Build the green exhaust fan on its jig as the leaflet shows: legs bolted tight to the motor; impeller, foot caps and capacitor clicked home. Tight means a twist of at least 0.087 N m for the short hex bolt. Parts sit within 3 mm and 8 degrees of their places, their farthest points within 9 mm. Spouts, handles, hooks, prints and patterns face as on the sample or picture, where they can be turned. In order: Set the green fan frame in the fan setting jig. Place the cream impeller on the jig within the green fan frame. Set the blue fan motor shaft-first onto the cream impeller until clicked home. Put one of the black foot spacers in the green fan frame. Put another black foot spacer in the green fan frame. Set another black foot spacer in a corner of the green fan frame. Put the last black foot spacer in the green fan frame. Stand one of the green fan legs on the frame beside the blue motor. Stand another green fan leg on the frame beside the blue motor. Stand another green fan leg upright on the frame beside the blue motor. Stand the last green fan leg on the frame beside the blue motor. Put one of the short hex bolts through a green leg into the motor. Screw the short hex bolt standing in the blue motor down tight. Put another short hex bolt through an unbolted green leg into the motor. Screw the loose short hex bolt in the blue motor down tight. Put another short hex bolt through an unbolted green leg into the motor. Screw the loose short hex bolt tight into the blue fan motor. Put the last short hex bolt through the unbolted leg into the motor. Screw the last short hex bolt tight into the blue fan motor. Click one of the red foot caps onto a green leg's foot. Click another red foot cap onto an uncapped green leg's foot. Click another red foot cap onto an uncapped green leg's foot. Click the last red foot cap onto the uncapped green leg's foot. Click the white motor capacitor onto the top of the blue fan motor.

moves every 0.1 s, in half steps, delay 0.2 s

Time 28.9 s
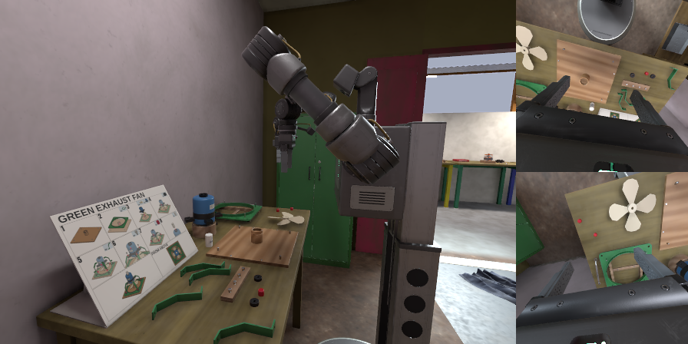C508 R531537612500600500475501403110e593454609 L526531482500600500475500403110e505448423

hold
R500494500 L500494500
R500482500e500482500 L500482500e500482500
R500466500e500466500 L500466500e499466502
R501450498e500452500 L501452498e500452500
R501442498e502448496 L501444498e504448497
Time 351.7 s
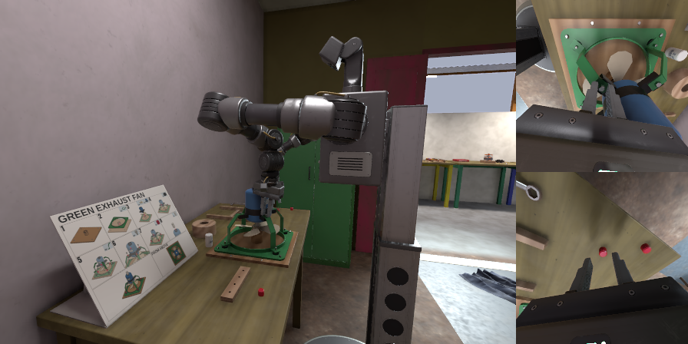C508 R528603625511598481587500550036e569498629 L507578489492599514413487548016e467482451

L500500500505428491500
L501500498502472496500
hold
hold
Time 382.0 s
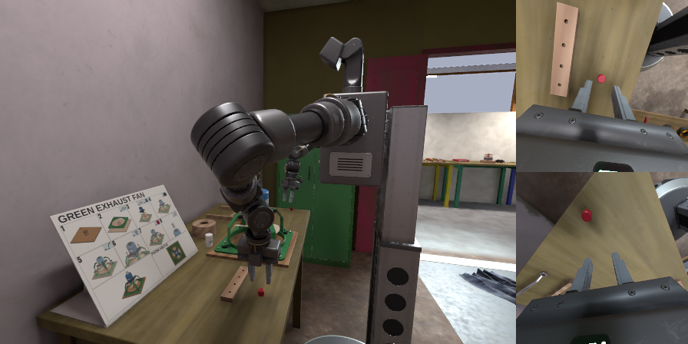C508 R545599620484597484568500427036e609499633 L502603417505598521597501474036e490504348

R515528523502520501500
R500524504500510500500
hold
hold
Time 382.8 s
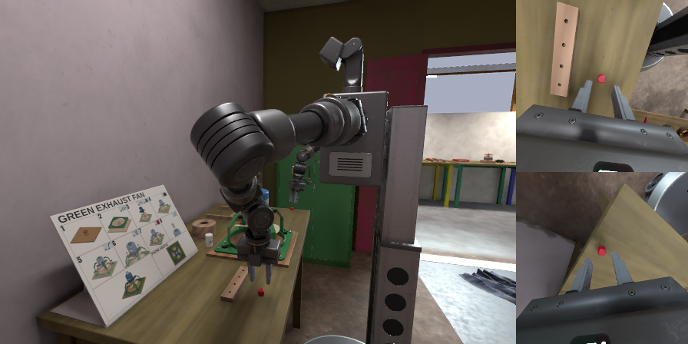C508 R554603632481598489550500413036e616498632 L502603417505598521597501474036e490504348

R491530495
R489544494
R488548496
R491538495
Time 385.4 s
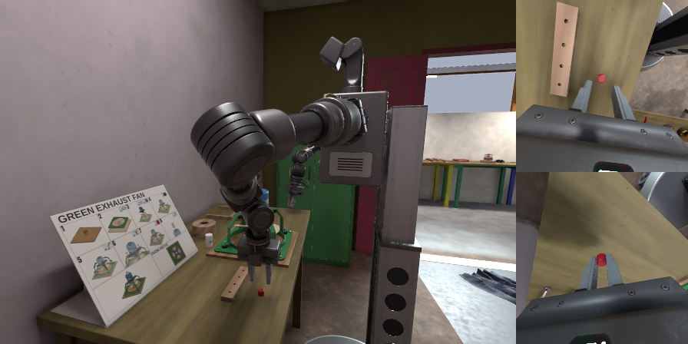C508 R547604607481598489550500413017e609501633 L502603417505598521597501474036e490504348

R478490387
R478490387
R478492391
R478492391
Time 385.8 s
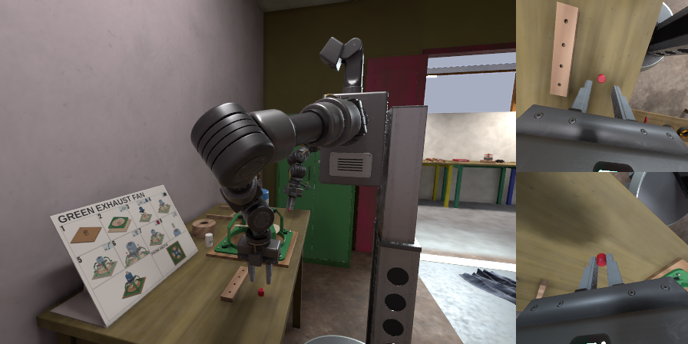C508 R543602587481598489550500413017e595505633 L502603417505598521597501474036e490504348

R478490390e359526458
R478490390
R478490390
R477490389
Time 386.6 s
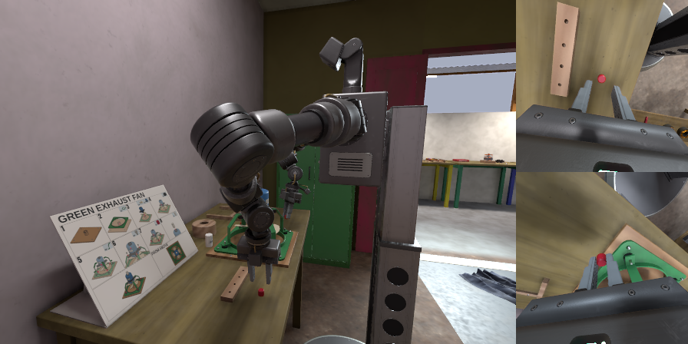C508 R533598541480597489550500414017e540514610 L502603417505598521597501474036e490504348

R488512433e442498407
R495526470e486518466
R499524497
hold
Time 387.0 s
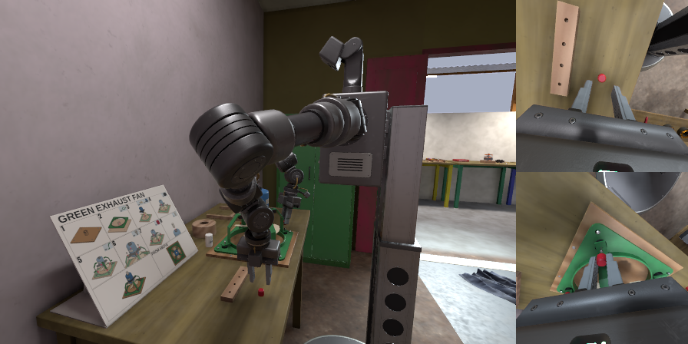C508 R529599523481598490550501414017e517510583 L502603417505598521597501474036e490504348

hold
hold
hold
hold
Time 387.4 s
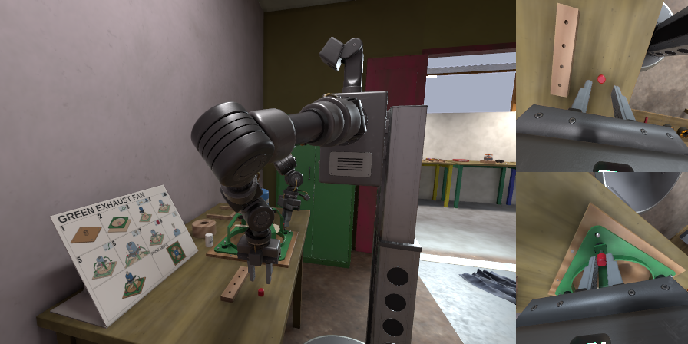C508 R529602524481598489550500413017e518513584 L502603417505598521597501474036e490504348

R502500501
R502504501
R500510500
R499512502
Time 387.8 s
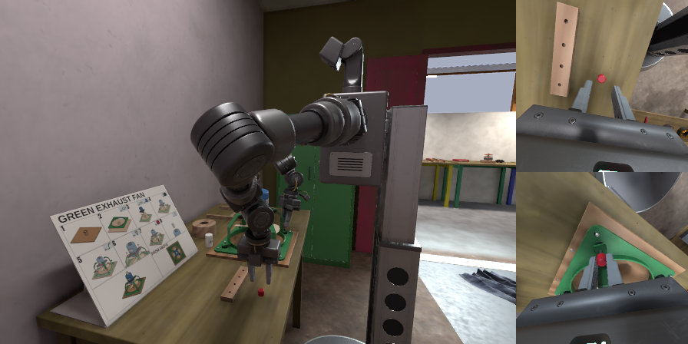C508 R529601523481598489550500413017e518513584 L502603417505598521597501474036e490504348

R499512502
R501512503
R500512500
R500512500
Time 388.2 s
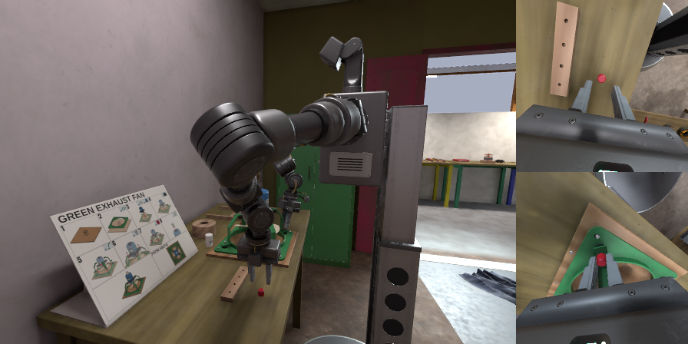C508 R529604524481598489550500414017e519515585 L502603417505598521597501474036e490504348

R500512500
R500512500
R500518500
R500522500
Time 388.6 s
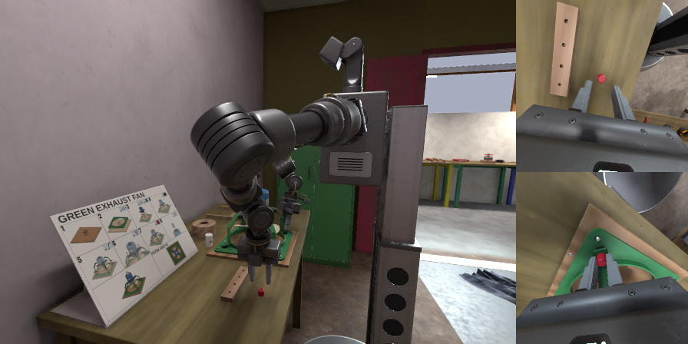C508 R529605524481598489550500414017e520517586 L502603417505598521597501474036e490504348

R500526500
R500530500
R500534500
R499502502
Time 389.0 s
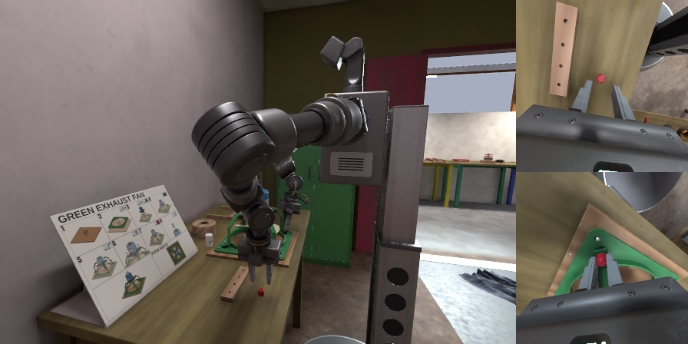C508 R529606524480597489550500414017e521518586 L502603417505598521597501474036e490504348

hold
hold
hold
hold
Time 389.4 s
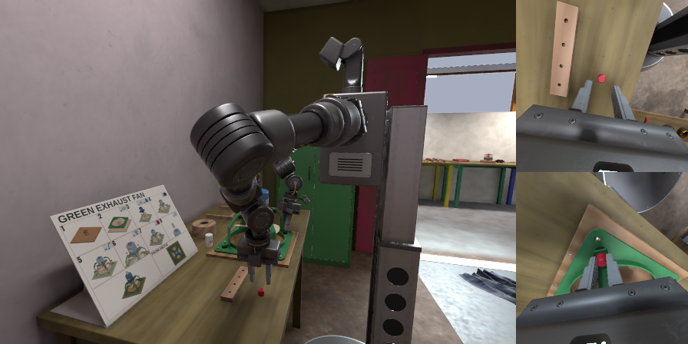C508 R529606524481598489550500414017e521518586 L502603417505598521597500474036e490504348

R497500501500500500500
R500500500500500500510 L498510504
L501522507
R500500500501500498500 L502538510
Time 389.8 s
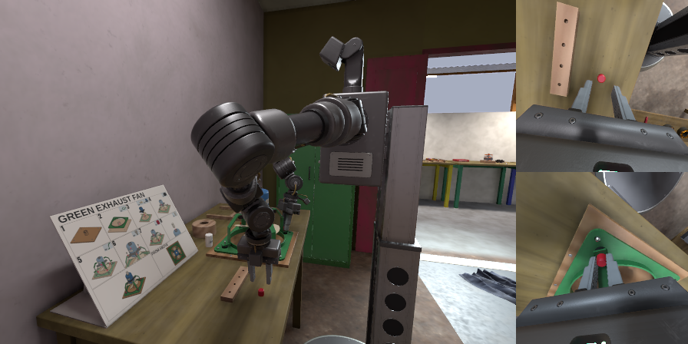C508 R529606524481598489550500414017e521518586 L502603417505598521597501474036e490504348

L502550513
L503546511
L502532505
L501514503
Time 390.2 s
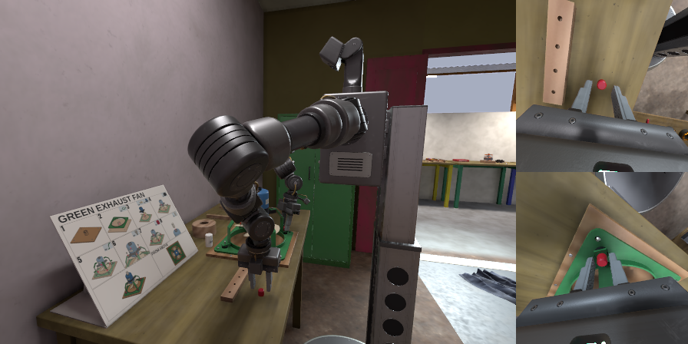C508 R529606524481598489550500413027e520518586 L502611419505598521597500474036e488508351

hold
hold
L500500500
L500500500500500500464
L500502500
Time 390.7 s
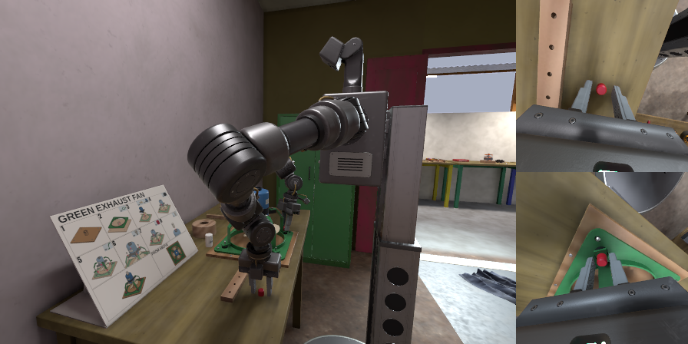C508 R529606524481598489550500413027e520518586 L503614420505598521597501474036e488511353

hold
hold
hold
hold
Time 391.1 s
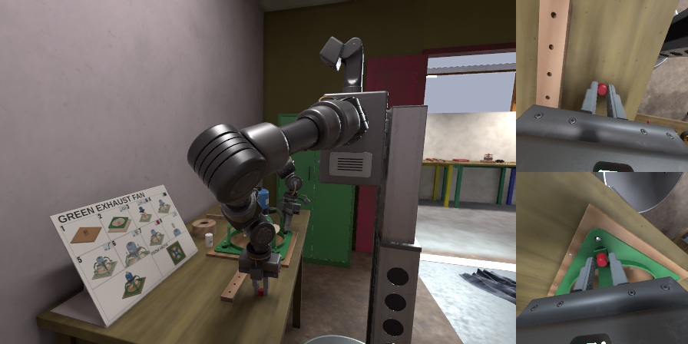C508 R529606524481598489550500413027e520518586 L503614420505598521597501474017e488512353

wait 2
R504486502 L500484500
R507470504500498500500 L500470504500498500500
R507452508501488498500 L494458529500486500500
R505446516502478496500 L491456556498474499500
R495454536503470495500 L489456578498466499500e429488585
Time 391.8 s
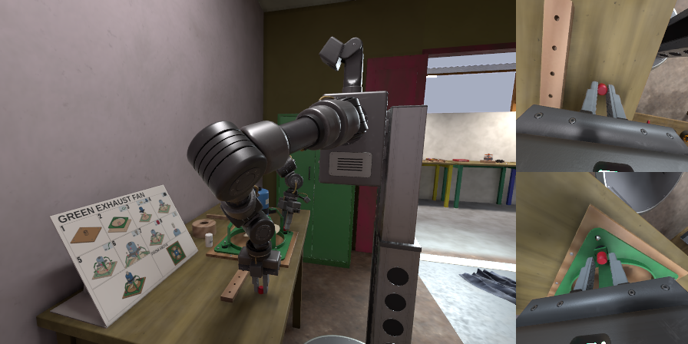C508 R530603524481598489550500414027e519516585 L502611420505598521597501474016e488510352

R483468550503464495500 L488458588498464499500
R477476558505462496500 L495464592498462499500
R478478556505462496500 L506470593498462499500
R477476553505462494500 L518476595500462500500
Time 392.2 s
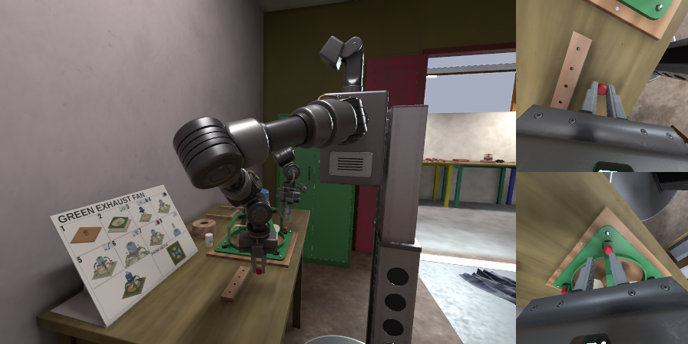C508 R529594530486598488566500425027e523506594 L500602433501598521600500495016e476508367

R474476554505464496500 L530484594499462502500e442492702
R475476557506464497500 L542492596500462500500e464488725
R477478558506462497500 L551498597500464500500
R477476558508462497500e522462523 L558502598500464500500
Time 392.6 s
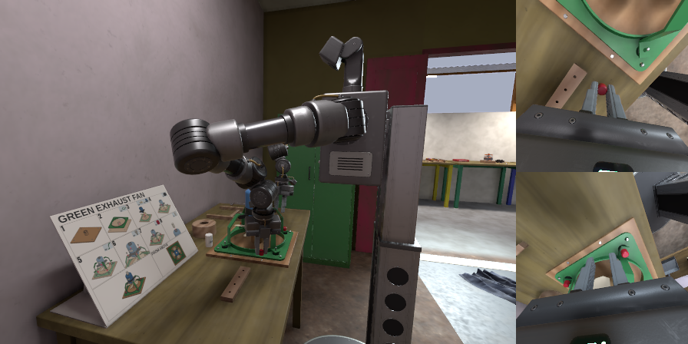C508 R524589541493599489583500444027e531499606 L503597452496598521598500521016e463507399

R478478556507464499500e524464524 L558506589502466501500
R481480544505470498500 L538516558502474501500
R486486531504478497500 L517524527502484501500
R491492513 L504522505
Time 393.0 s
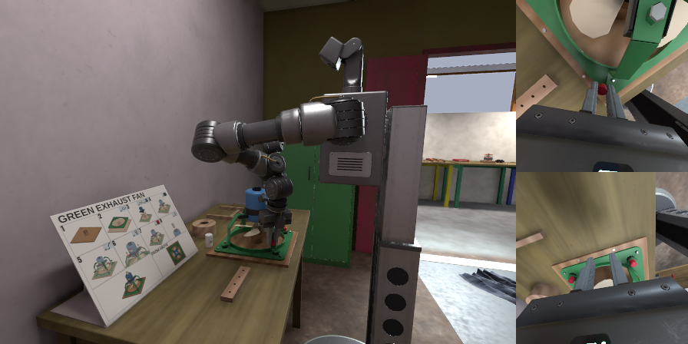C508 R520585551497600492593500464027e537492611 L513598469491598519591500541016e465505445

hold
hold
hold
L502498501500498500500
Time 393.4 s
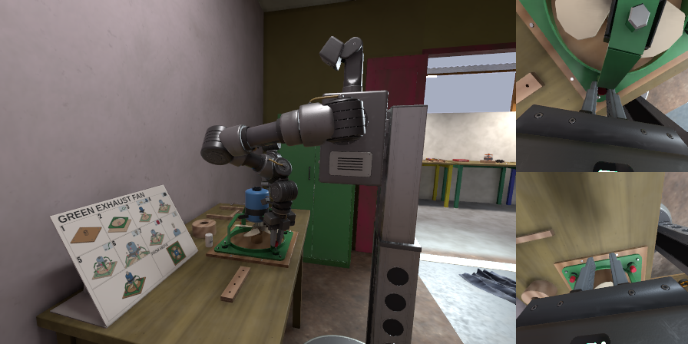C508 R517583557499600493597499477027e538489613 L516601474489598519587500549016e468508452

hold
L498500499
hold
hold
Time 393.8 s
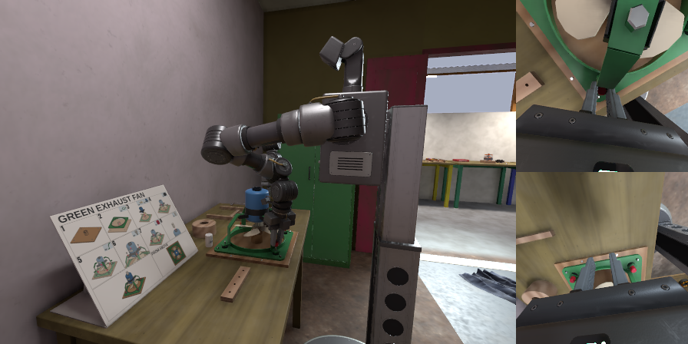C508 R518583557499600493597499476027e538489613 L516601474489598519586500550016e468508452

L500504500
L500510500
L500512500
L500512500
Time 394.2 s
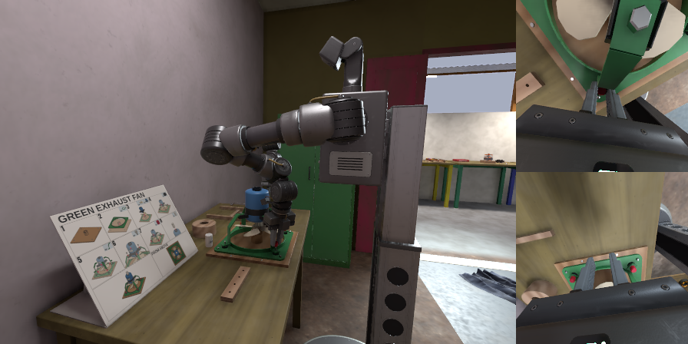C508 R518583557499600493597499476027e538489613 L516601474489598519587500550016e468508451

L500512500
L500514500
L500516500
L500512500
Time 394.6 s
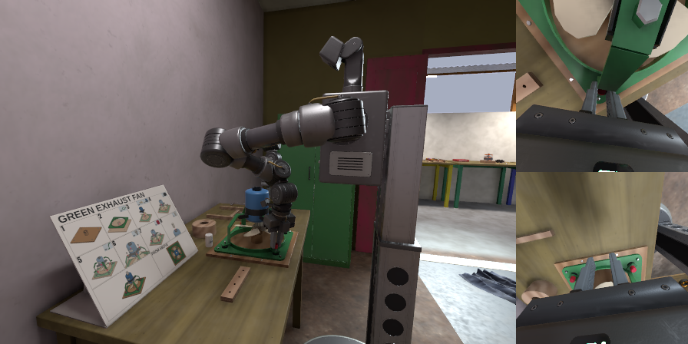C508 R518583557499600493597499476027e538489613 L516603474489598519587500550016e468510450

L500512500
L500516500
L497520501
L497524501
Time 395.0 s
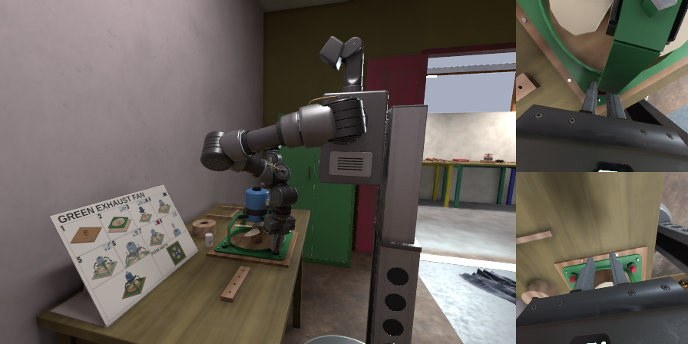C508 R518583557499600493597499476027e538489613 L516605474489598519587500550016e468513449

L497530501
L497534501
L497502501
hold
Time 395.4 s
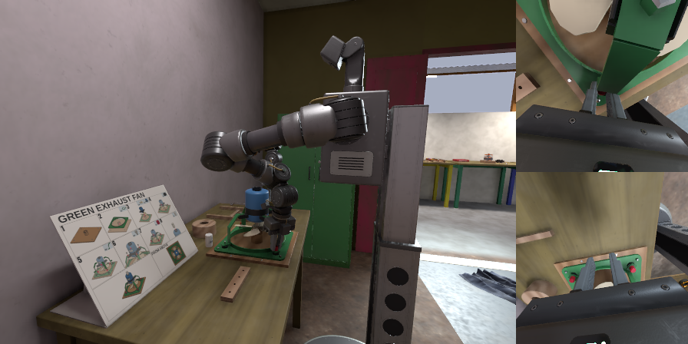C508 R518583557499600493597500476027e538489613 L516606474488597520587500550016e468513448

hold
hold
hold
hold
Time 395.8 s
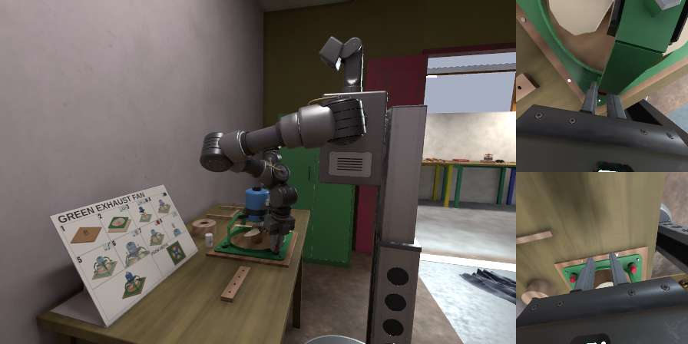C508 R517583557499600493597499476027e538489613 L516606474489598519587500550016e468513448

L499500502498500499510
hold
hold
hold
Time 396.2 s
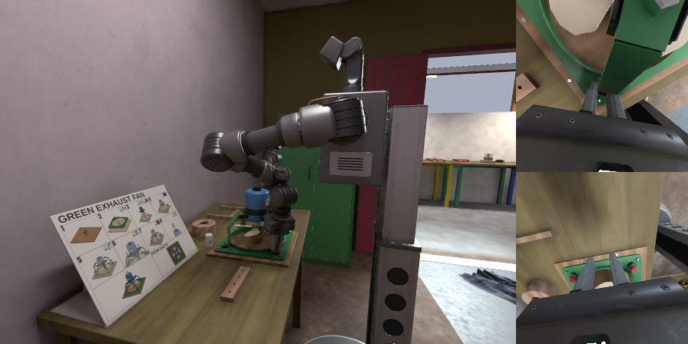C508 R518583557499600493597499476027e538489613 L516606474489598519587500550016e468513449

hold
hold
hold
hold
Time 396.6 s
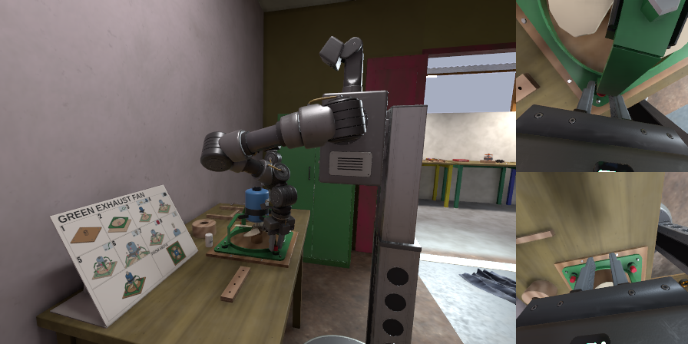C508 R517583557499600493597499476027e538489613 L516606475489598519586500550026e468513449

L502486496
L504468493500502500500
L502444483496506503500
L492434471491512504509
L466450453488518505500
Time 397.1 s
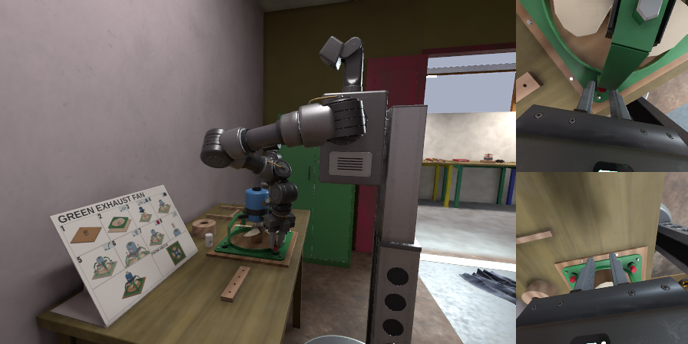C508 R517583557499600493597499476027e538489613 L516602474489598519587500549026e468510450

L438476436489522503500
L422496425487522502500
L417500425487524502500e469482339
L413494437487526502500e482470349
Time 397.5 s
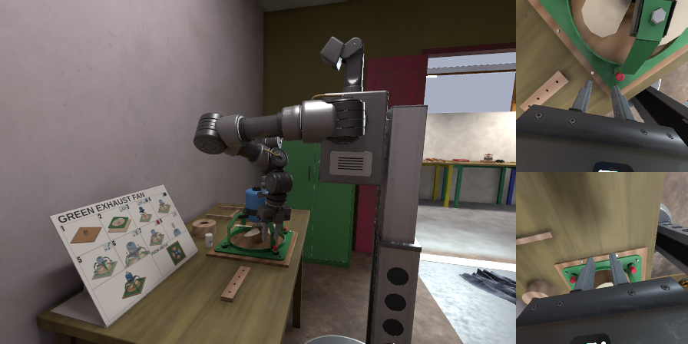C508 R518583557499600493597499476027e538489613 L510593466488598513592506540035e464499444

L413488455488528501500e495468362
L414482492488530496500e500464410
Re501500498 L416476526490530493500e501458464
L422472554490528488500e499456515
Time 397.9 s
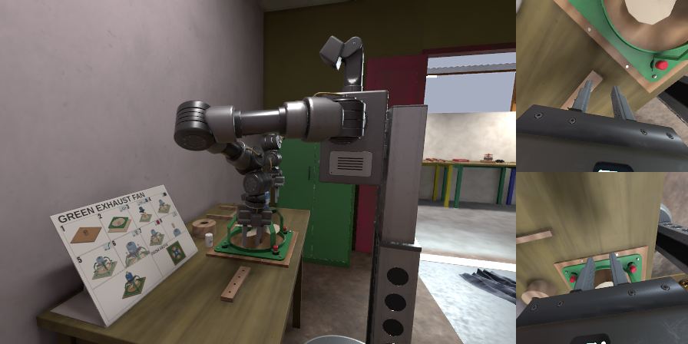C508 R517583557499600493597499476027e538489613 L493592453489599507597510523035e460494413

L435474565490526488500
L455486556494522490500
L475502535496516491500
L491506513
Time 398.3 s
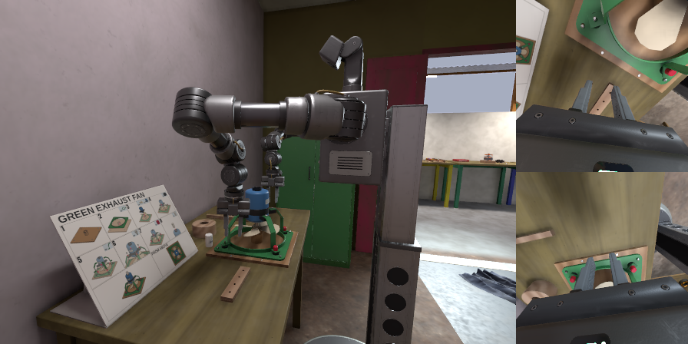C508 R517583557499600493597499476027e538489613 L476587463497600501600503501035e460486412

hold
hold
hold
hold
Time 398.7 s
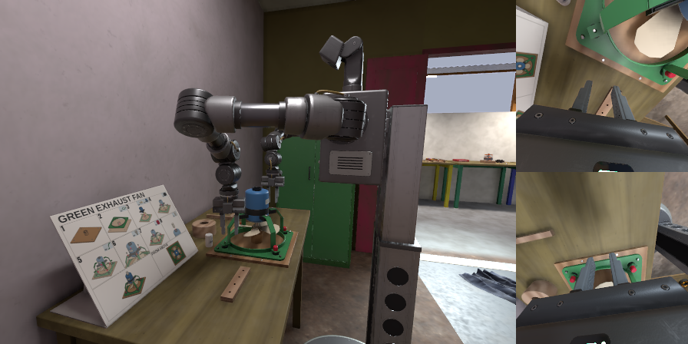C508 R517583557499600493597499476027e538489613 L474588466501600500600499496035e460486416

B504500500
B517500500
B533500500
B545500500
